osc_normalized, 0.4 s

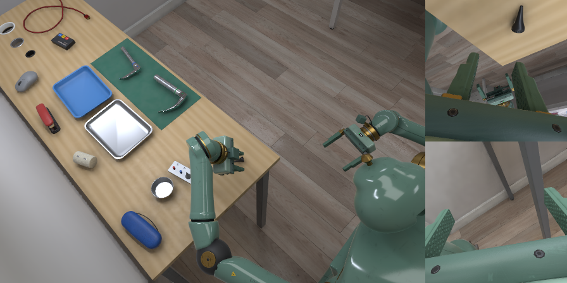R 412 -249 756, 33 88 -35, 90 -41 -17, 110. L 617 32 886, -22 -47 -86, 65 -73 23, 42. Camera 264 379 1874, 41 -30 -86, -73 -67 -11

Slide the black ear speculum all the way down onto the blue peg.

[0.000, 0.000, 0.000, 0.000, 0.000, 0.000, -1.00, 0.174, -0.158, -0.056, 0.196, 0.222, 0.183, 0.24]
